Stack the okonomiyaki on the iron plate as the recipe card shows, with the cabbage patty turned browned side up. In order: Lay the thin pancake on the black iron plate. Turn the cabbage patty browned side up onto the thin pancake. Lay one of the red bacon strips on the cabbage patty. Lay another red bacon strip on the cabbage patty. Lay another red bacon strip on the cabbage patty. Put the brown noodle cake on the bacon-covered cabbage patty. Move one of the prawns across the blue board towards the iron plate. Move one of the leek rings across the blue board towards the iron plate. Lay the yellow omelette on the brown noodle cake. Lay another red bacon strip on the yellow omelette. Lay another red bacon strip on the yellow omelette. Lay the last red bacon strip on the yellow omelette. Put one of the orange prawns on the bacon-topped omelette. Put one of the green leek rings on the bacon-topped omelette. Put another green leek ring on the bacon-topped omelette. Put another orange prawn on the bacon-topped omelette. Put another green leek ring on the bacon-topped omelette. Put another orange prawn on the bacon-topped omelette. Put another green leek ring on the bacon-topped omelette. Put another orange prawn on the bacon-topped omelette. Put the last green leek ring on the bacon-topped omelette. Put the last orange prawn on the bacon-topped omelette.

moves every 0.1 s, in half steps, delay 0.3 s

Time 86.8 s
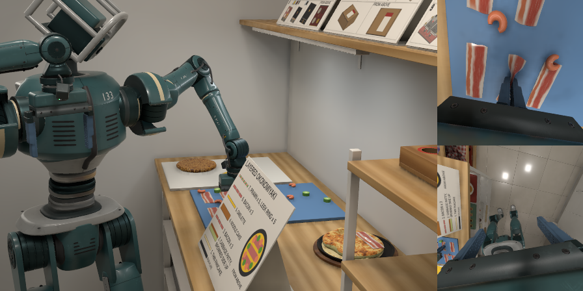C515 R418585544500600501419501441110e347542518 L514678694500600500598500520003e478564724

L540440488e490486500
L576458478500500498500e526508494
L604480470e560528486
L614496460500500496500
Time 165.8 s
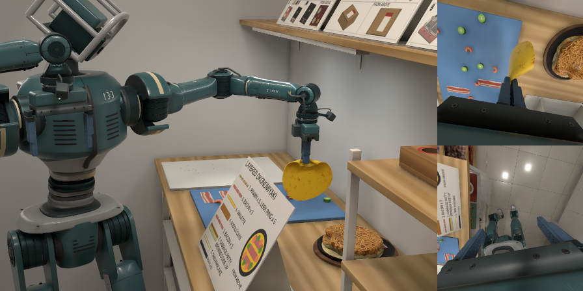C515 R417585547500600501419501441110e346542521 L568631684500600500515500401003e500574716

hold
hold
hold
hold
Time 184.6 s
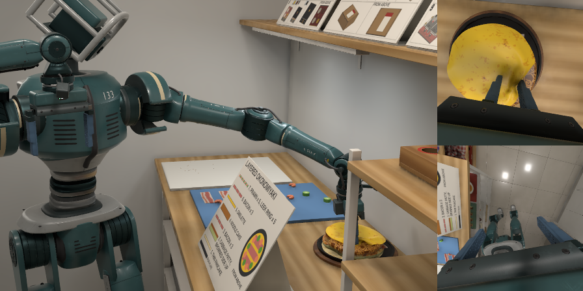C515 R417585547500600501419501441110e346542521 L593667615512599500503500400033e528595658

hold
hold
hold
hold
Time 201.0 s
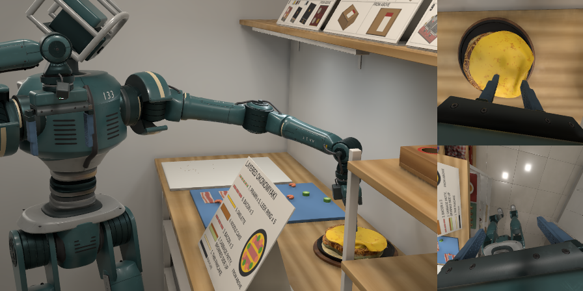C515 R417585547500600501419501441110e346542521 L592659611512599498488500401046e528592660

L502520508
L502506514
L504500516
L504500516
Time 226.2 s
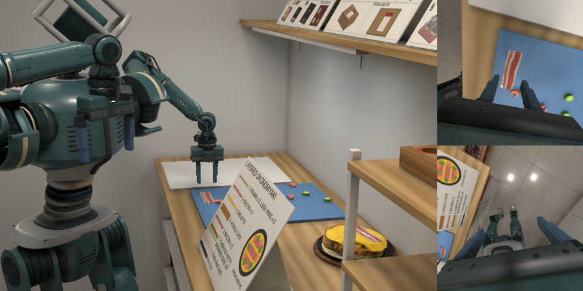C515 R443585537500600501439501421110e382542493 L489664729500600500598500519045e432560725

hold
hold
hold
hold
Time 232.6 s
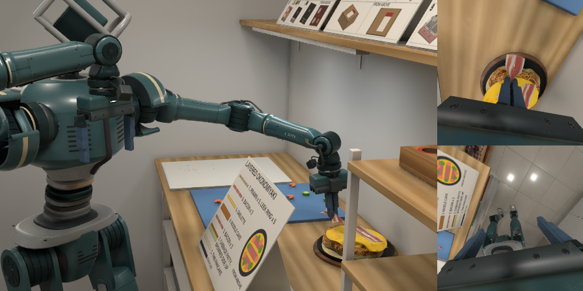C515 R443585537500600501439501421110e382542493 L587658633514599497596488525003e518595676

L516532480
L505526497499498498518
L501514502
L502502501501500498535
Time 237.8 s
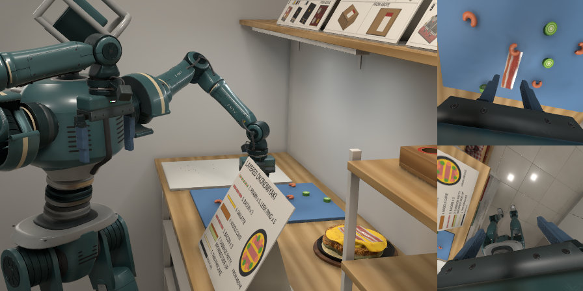C515 R443585537500600501439501421110e382542493 L531664696500600500598500520045e478561720

hold
hold
hold
hold
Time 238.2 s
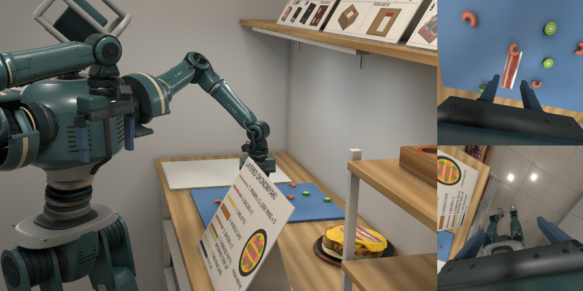C515 R443585537500600501439501421110e382542493 L531664696500600500598500520045e478561719

hold
hold
hold
hold
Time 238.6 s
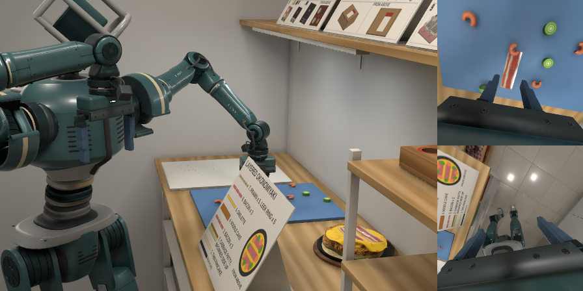C515 R443585537500600501439501421110e382542493 L531664696500600500598500520045e478561719

hold
hold
hold
hold
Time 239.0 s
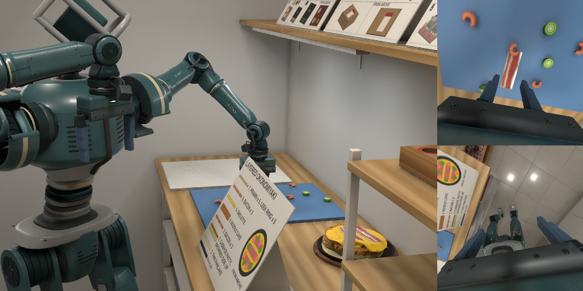C515 R443585537500600501439501421110e382542493 L531664696500600500598500520045e478561719

hold
hold
hold
Le489516509
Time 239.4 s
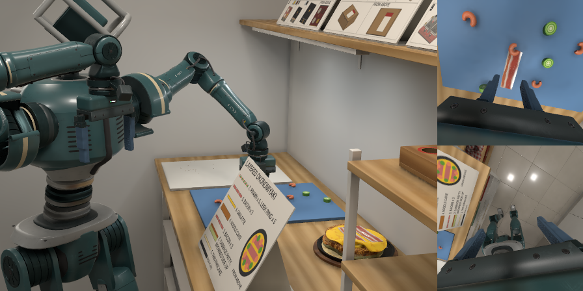C515 R443585537500600501439501421110e382542493 L531664696500600500598500520045e478561719

Le484526514
L500500500e484524512
Le487526511
Le485524510
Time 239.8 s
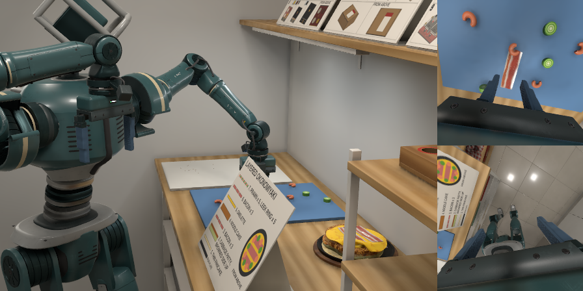C515 R443585537500600501439501421110e382542493 L531664696500600500598500520045e477564721

Le490526507
Le487530509
Le483528510
Le483528508
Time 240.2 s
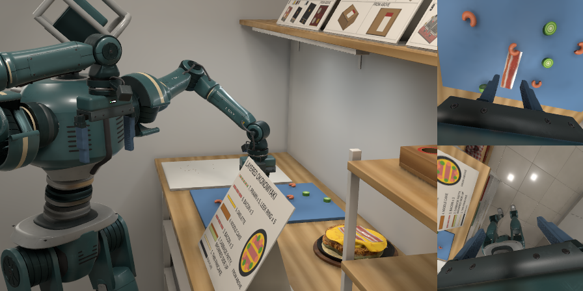C515 R443585537500600501439501421110e382542493 L531664696500600500598500520045e473570723

Le490528506
L500498500
hold
hold
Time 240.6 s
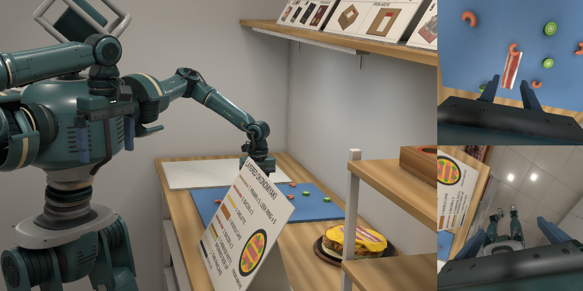C515 R443585537500600501439501421110e382542493 L531664696500600500598500520045e470576725

hold
hold
hold
hold
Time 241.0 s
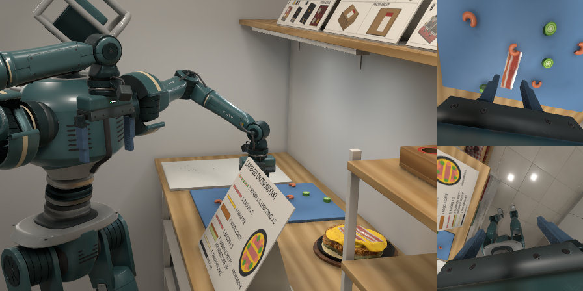C515 R443585537500600501439501421110e382542493 L531664696500600500598500520045e470576725

hold
L502524499
L502550499
L502558501e527512491
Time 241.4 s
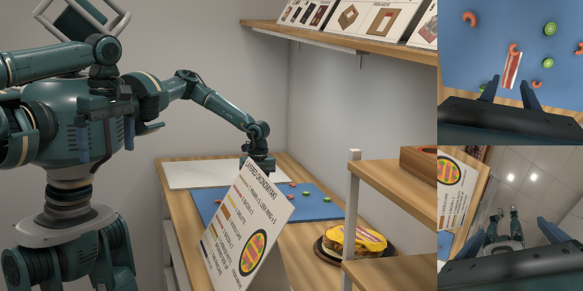C515 R443585537500600501439501421110e382542493 L531664696500600500598500520045e470576725

L502552501
L502538499
L500526500
L500514500
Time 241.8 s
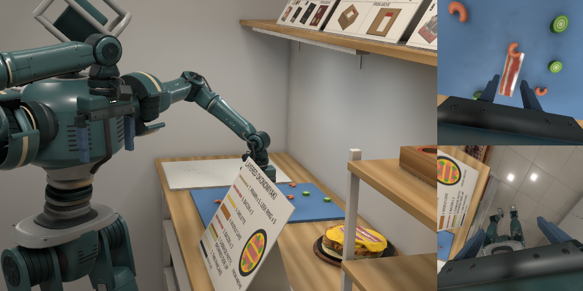C515 R443585537500600501439501421110e382542493 L532675696500600500598500520045e476578723

hold
L499506502500500500460
L499506502500500500460
L499506502502500501461
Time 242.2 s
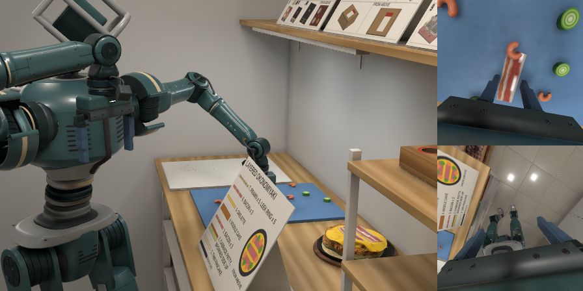C515 R443585537500600501439501421110e382542493 L532678696500600500598500520045e478578722

hold
L500506500500500500500
hold
hold
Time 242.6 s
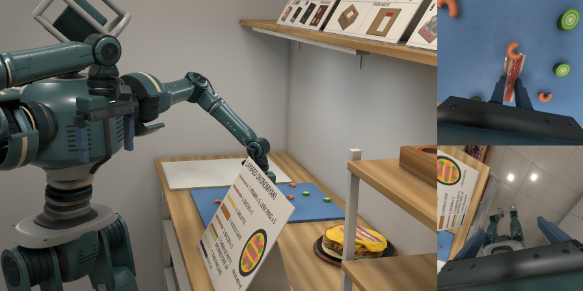C515 R443585537500600501439501421110e382542493 L532678696500600500598500520012e478578722

hold
hold
hold
hold
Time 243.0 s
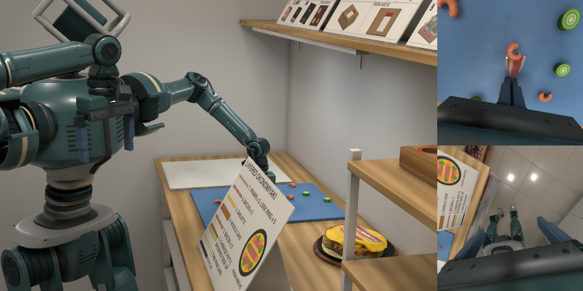C515 R443585537500600501439501421110e382542493 L532678696500600500598500520003e478578722

hold
hold
L504502487
L507496475
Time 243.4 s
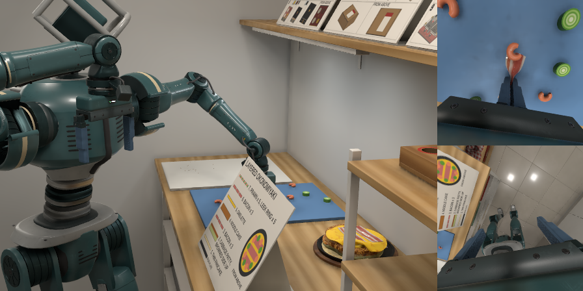C515 R443585537500600501439501421110e382542493 L532678696500600500598500520003e478578722

L508478473
L505456483
L500442492
L502436494e471502513
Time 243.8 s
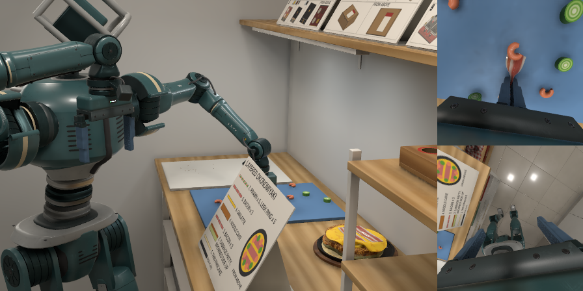C515 R443585537500600501439501421110e382542493 L533676692500600500598500520003e479578722

L514438479
L533446457
L551468431500498500500
L564490412
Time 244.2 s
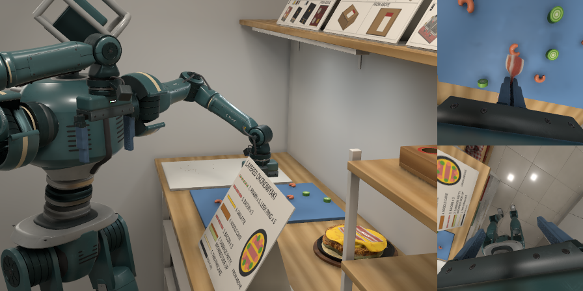C515 R443585537500600501439501421110e382542493 L534663689501600500598499520003e474578724

L569500403500498500500
L570502401500498500500
L571502404500498500500
L569500405
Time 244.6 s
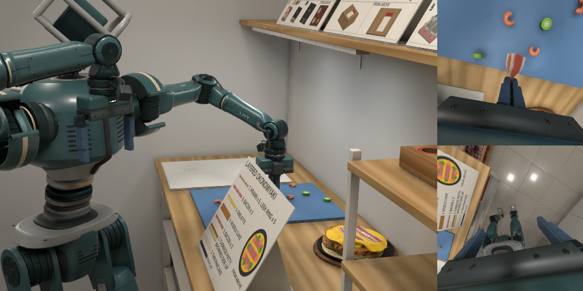C515 R443585537500600501439501421110e382542493 L547658671500600500598500521003e491579715

L569500405501498498500
L569502405501496498500e569506405
L569500403
L571498404499498498500
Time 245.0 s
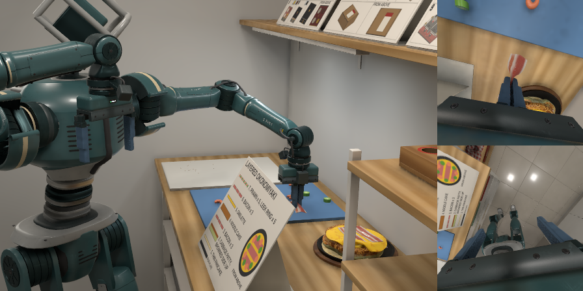C515 R443585537500600501439501421110e382542493 L563658650500600500597500522003e509582697

L568502407
L562506414
L545520436501498498500
L527534464
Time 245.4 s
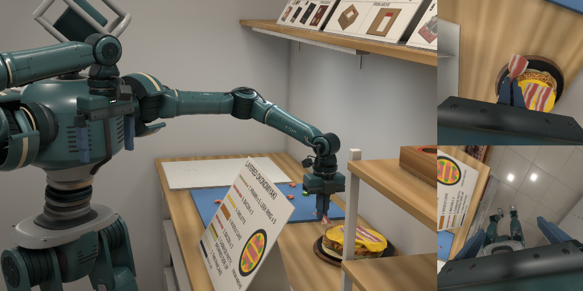C515 R443585537500600501439501421110e382542493 L578658629500600500597500524003e521584672

L512536487
L505528497498500499539
L502514501
hold
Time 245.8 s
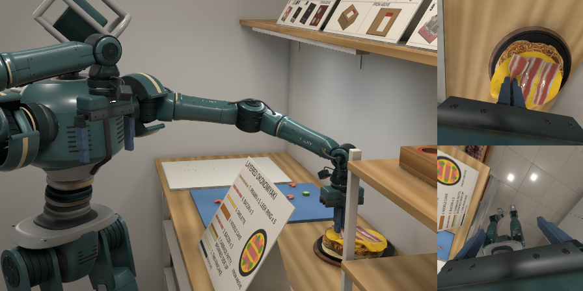C515 R443585537500600501439501421110e382542493 L585664619500600500597500525003e523589656

hold
hold
hold
hold
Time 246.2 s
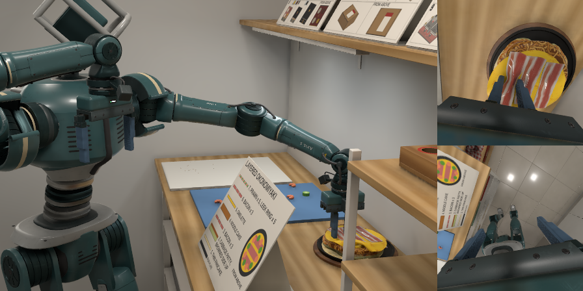C515 R443585537500600501439501421110e382542493 L585666619500600499597500525035e523590655

hold
hold
hold
hold
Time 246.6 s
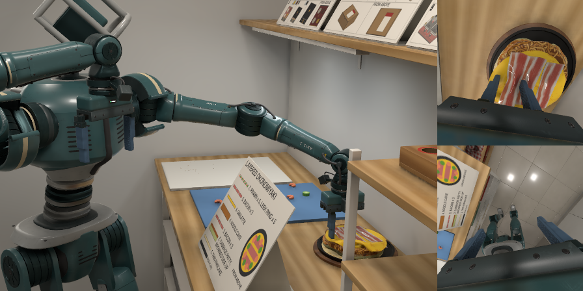C515 R443585537500600501439501421110e382542493 L585666619500600500597500525042e523590655

hold
L500472500
L500444500
L500436500
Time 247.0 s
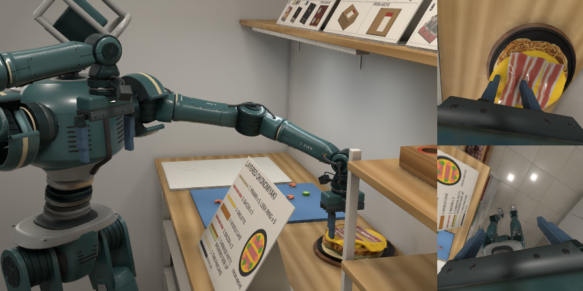C515 R443585537500600501439501421110e382542493 L585666619500600500597500525042e523590655

L500444500
L500468500
L500490500
hold
